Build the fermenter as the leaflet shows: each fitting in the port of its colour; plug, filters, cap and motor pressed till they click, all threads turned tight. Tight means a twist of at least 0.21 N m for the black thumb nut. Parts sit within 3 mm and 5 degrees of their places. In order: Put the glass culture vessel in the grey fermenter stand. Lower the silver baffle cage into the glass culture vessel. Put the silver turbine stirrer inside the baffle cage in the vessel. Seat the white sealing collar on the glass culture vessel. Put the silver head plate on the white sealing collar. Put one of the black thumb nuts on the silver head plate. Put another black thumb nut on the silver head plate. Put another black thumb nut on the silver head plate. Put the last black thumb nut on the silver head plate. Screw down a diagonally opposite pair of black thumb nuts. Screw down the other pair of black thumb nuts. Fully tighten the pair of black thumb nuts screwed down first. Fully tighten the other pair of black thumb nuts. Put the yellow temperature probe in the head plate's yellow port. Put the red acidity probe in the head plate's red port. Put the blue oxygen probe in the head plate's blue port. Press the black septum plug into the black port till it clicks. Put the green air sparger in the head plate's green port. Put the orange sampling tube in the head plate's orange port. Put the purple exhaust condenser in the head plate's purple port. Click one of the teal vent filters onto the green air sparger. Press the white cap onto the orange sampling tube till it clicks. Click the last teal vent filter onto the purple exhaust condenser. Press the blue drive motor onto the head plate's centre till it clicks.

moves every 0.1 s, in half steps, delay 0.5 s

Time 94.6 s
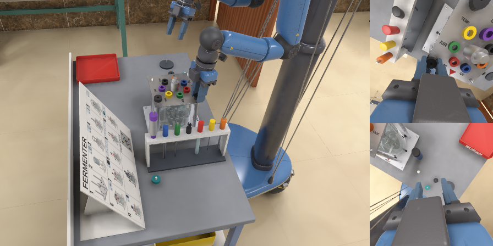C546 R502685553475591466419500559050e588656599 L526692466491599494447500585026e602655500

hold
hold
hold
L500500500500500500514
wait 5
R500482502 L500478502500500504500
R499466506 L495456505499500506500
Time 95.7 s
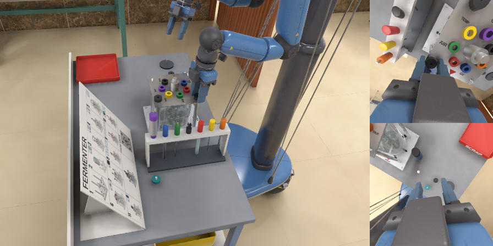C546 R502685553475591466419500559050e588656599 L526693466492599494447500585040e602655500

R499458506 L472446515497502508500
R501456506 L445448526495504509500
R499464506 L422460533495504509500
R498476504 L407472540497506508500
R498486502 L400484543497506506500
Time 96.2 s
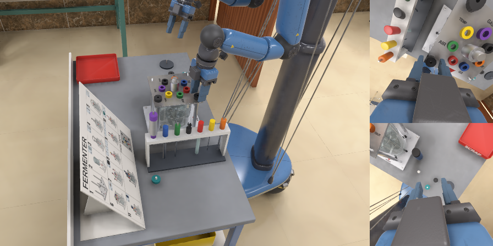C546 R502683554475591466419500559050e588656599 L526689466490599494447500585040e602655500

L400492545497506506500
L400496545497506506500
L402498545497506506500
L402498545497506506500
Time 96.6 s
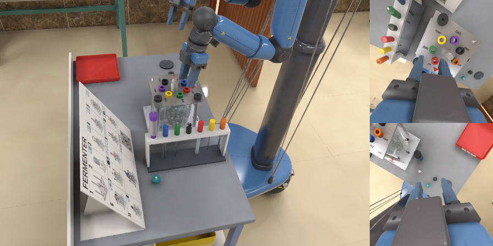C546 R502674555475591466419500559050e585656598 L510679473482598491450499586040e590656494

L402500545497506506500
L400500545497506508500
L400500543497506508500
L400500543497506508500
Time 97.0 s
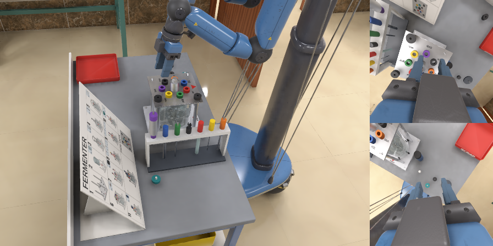C546 R502673555475591466419500559050e584656598 L487678483478597489454500589040e572655493

L400500543497506508500
L400500543497506510500
L400500543497506510500
L400500545499508510500
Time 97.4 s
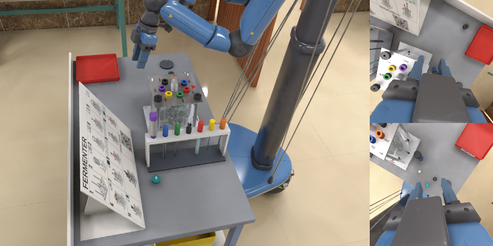C546 R502673555475591466419500559050e584656598 L465678493474596487457500590040e555651495

L402500543499508510500
L409500538497506508500
L420498533497504508500
L438498527499504508500
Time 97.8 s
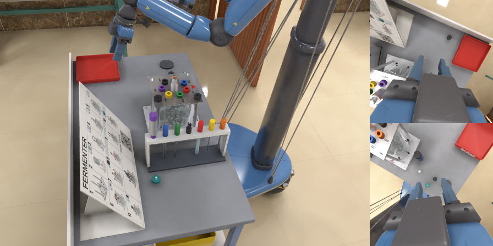C546 R502673555475591466419500559050e584656598 L446678502469594486461501592040e543645499

L460500517
L481500506
hold
hold
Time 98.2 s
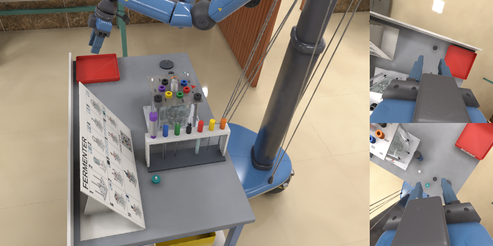C546 R502673555475591466419500559050e584656598 L423678512462591486465500594040e524630505

L500500498
hold
R500502500 L500502500
R500510500e500510500 L500510500e500512500
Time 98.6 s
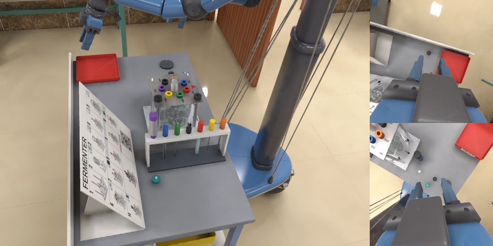C546 R502673555475591466419500559050e584656598 L417678515460591486467500594040e519625507

R502522500e500522500 L500520500e500524500
R502530500e500534500 L500530500e500534500
R500538500e500538500 L500538500e500540500
R498548500e502542500 L500548500e502542500
R500554500e506542503 L500554500e500542500
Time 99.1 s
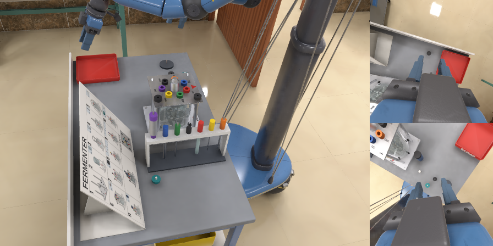C546 R502674555475591466419500559050e584657598 L417678515460591486467500594040e519626507

R500546500e504542500 L500546500e500542500
R500538500e500542500 L500540500e500542500
R500538500e500542500 L500538500e502542500
R500540500e500542500 L502540498e502542500
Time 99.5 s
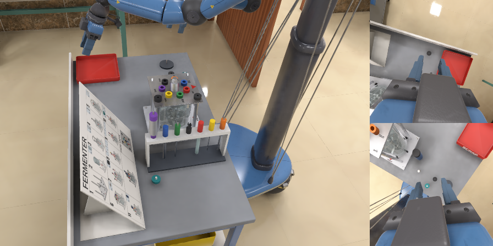C546 R502680555475591466419500559050e585663598 L417685515460591486467500594040e519632507

R500542500e500540500 L502540498e502542500
R500538500e500540500 L500540500e500540500
R502538500e500540500 L500540500e500540500
R500540500e500540500 L500540500e500540500
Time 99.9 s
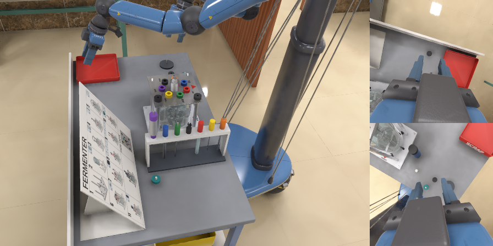C546 R502691555475591466419500559050e585672598 L417695515460591486467500594040e519641507

R500540500e500540500 L500540500e500542500
R500538500e500542500 L500538500e500542500
R500540500e500542500 L500538500e502542500
R500540500e500542500 L500540500e502542500
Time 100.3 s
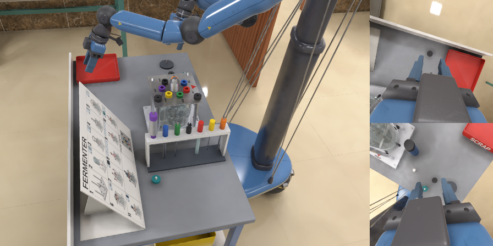C546 R502700555475591466419500559050e585681598 L417705514460591486467500594040e519651507

R502540500e500542500 L500540500e502542500
R500542500e500542500 L502542500e502542500
R500540500e500540500 L502538500e502542500
R500530500e496540500 L500530500e500540500
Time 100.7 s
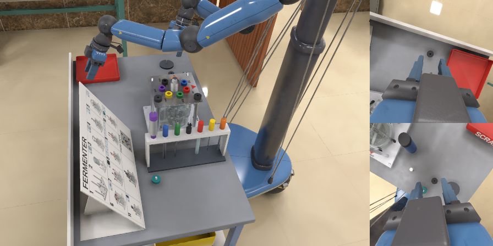C546 R502709555475591466419500559050e585690598 L417714514460591486467500594040e519660507

R500518500e494532497 L500520500e500532500
R500508500 L500508500
hold
hold
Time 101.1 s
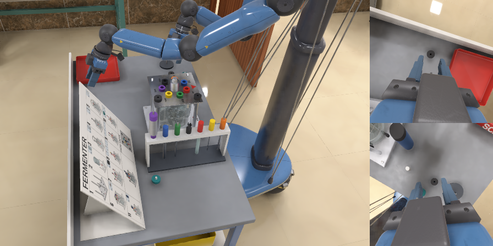C546 R502720555475591466419500559050e585702598 L417724514460591486467500594040e519671507

hold
R502502500
L500502500
L494514499
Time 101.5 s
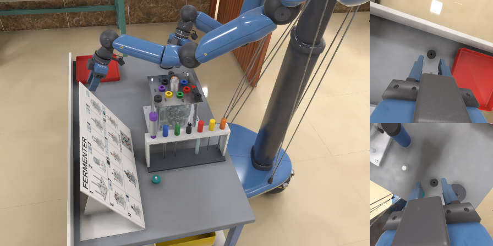C546 R502723555475591466419500559050e584706598 L417728514460591486467500594040e519676507

L488526497498502500500
L487534494
L485538494
L485532494
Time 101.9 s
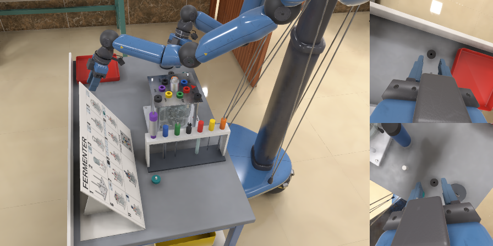C546 R502723555475591466419500559050e584706598 L417728514460591486467500594040e519675507

L489522495
L496512498
hold
hold
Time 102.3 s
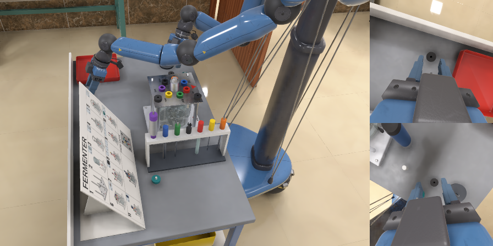C546 R502723555475591466419500559050e584706598 L415733514460591486467500595040e517672507

L500500500500500500460
L500500500
hold
hold
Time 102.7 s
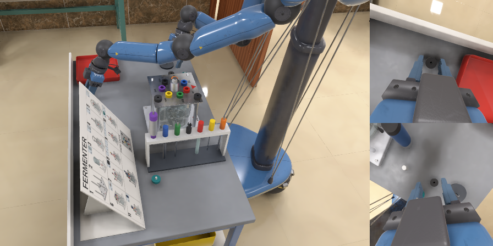C546 R502723555475591466419500559050e584706598 L413738513460591486467501595040e513667507

hold
hold
R500498500 L500498500
R500492500e500492500 L500490500e502498498
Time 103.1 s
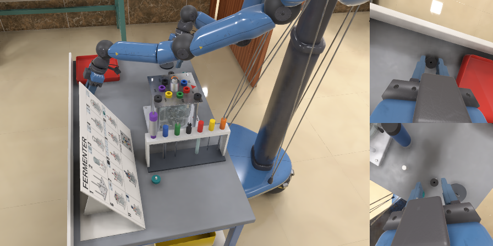C546 R502723555475591466419500559050e584706598 L413738513460591486467501595027e513667507

R500480500e500482500 L500480500e502486498
R500470500e500470500 L502470500e502472500
R502460500e500462500 L502460500e502464500
R502452500e498458500 L502452500e504464498
R500450500e496458500 L502452500e504464498
R500454498e496458500 L500454500e502462500
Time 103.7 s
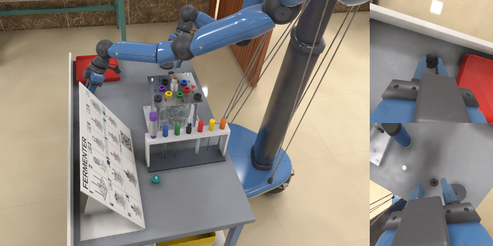C546 R502722555475591466419500559050e584704598 L413737513460591486467500595027e513666507

R500462500e500460500 L500460500e500460500
R500462500e502460500 L500462500e500460500
R500460500e500460500 L500460500e500460500
R502460500e500460500 L500460500e500460500
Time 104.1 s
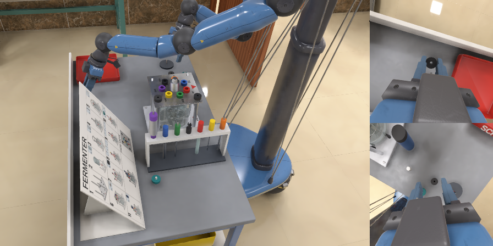C546 R502714555475591466419500559050e584698598 L413729513460591486467500595027e514660507

R502460500e500460500 L500460500e500462500
R500462500e500460500 L500462500e500462500
R500460500e500460500 L500460500e502462500
R500462500e502460500 L500462500e502462500
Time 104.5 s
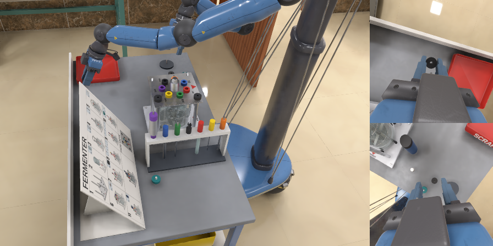C546 R502704555475591466419500559050e584689598 L413719513460591486467500595027e514651507

R500462500e502460500 L500462500e502462500
R502462500e500462500 L500460500e502462500
R500462500e500462500 L500460500e502464500
R500464500e500462500 L502464500e502464500
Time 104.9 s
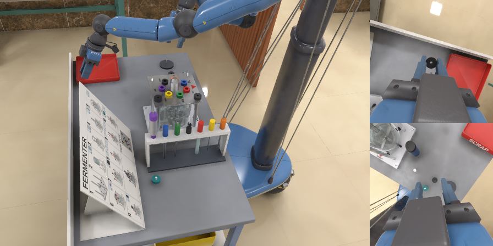C546 R502696555475591466419500559050e583680598 L413711513460591486467500595027e514643507

R500462500e500460500 L500462500e502464500
R502462500e502462500 L500462500e500462500
R500462500e502462500 L500462500e500462500
R500466500e502462500 L500466500e500462500
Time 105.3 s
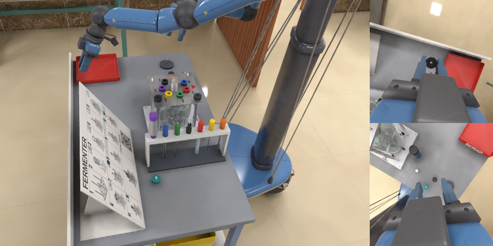C546 R502687555475591466419500559050e583672598 L413702513460591486467500595027e514634507

R500474500e506462503 L500474500e498460500
R502486500e506476503 L502486500e498472500
hold
hold
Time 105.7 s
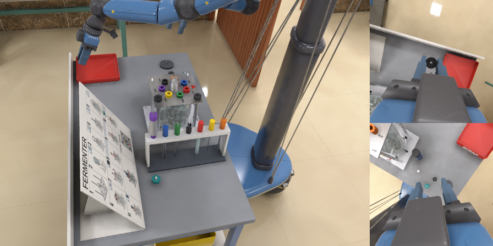C546 R502678555475591466419500559050e584661598 L413693513460591486467500595027e514624507

L498498500
hold
hold
L527496497
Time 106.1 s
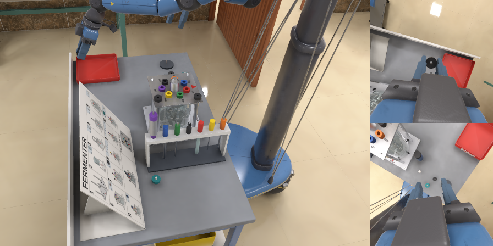C546 R502673555475591466419500559050e584656598 L413688513460591486467500595027e513618507

L553496494
L578500491
L592498489
L602498488500500500500
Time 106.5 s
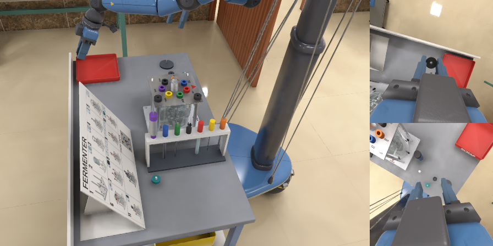C546 R502673555475591466419500559050e584656598 L413688513460591486467501595027e513618507

L606498488
L608500486
L608498486
L608498488
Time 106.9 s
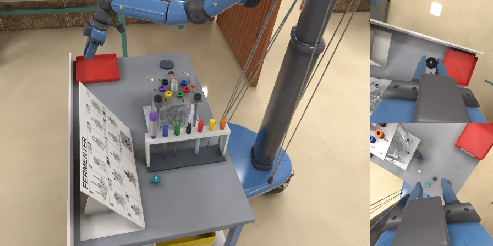C546 R502673555475591466419500559050e584656598 L423688512460591486467500595027e525632505

L610498489
L610498487
L608498486
L608498486
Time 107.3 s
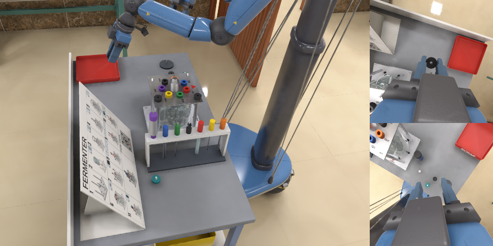C546 R502673555475591466419500559050e584656598 L446687509459590486468500595027e547647501

L610496487
L608496486
L608498486
L602500488500498500500
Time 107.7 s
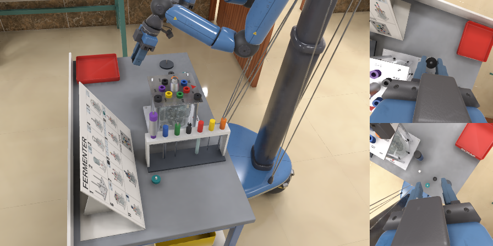C546 R502673555475591466419500559050e584656598 L472687506460590486468500595027e574656496

L592504491
L571506492
L551508494
R498500500 L529506497
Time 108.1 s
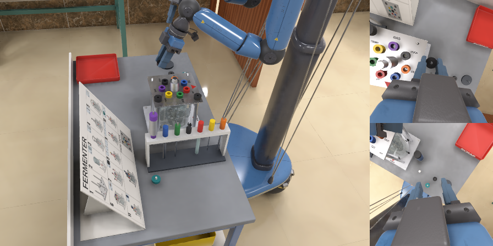C546 R502673555475591466419500559050e584656598 L496686503460590486467500595027e597656490

hold
L500500500
hold
hold
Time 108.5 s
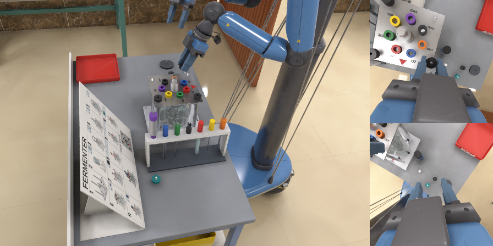C546 R502673555475591466419500559050e584656598 L513687501459590486467500594027e610653485

L502508500
L502520500
L500522500
L500520500
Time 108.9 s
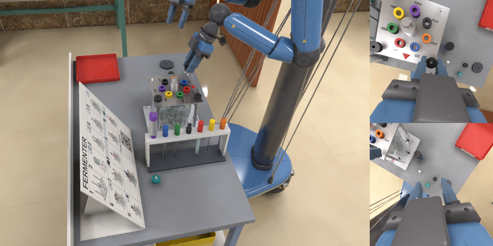C546 R502673555475591466419500559050e584656598 L517687501460590486467500594027e614652483

hold
L500518498
hold
hold
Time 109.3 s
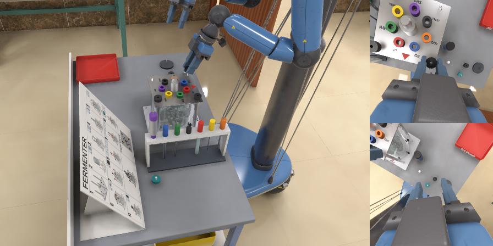C546 R502673555475591466419500559050e584656598 L517690501460590486467500594027e615651483

L500502500
L502490500
L500484500
L500482500
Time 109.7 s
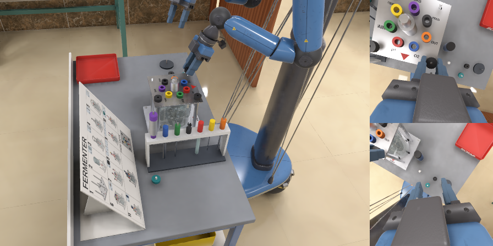C546 R502673555475591466419500559050e584656598 L517691501458590485467500594027e615651483

L502488500
hold
hold
hold
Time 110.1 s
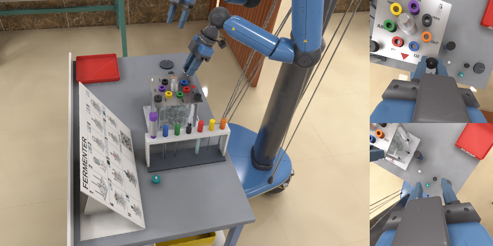C546 R502673555475591466419500559050e584656598 L517690501460590486467500594027e615651483

L498514500
L500526500498500502500
L500526500
L502518500
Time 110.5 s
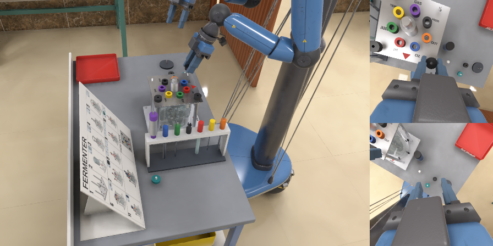C546 R502673555475591466419500559050e584656598 L517688501460590486467500594027e614652483

L500510502
L500502502
hold
hold
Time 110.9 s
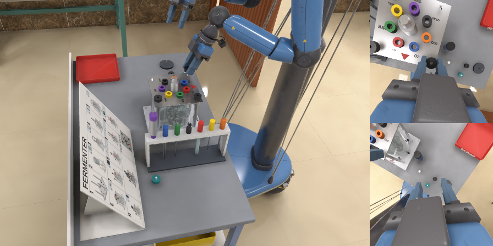C546 R502673555475591466419500559050e584656598 L517691501459590485467501594027e615651483

L500500502500500500500
hold
hold
hold
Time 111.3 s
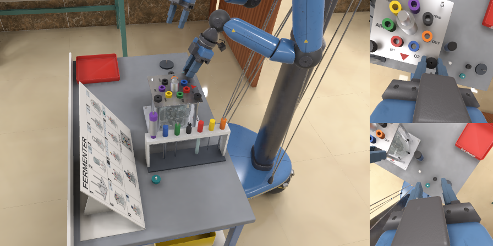C546 R502673555475591466419500559050e584656598 L517693500459590485467501594027e615651483

L500500502500500500513
hold
hold
hold
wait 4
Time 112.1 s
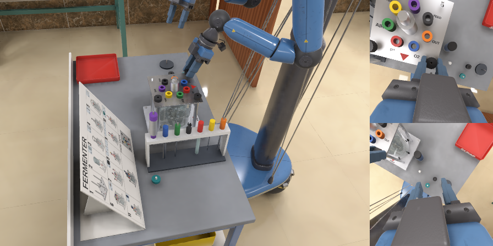C546 R502673555475591466419500559050e584656598 L517693500459590485467501594029e615651483

R497512522502508498492 L508480503502502500500
R495526546505516495500 L511462505502506500500
R492536568509524493500 L502458500500516500500
R491544581511530491500 L487462492500526498500
R490548587509532489500 L474470485500532498500
